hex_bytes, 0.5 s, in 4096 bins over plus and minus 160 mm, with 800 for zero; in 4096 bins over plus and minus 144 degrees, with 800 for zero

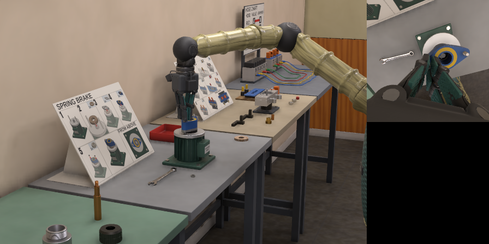R 5 494 2036, -1 100 0, 85 1 52, 6. Camera 680, 0 25 97, 100 0 0

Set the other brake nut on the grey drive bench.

80F7FC7B38037FF759FFF
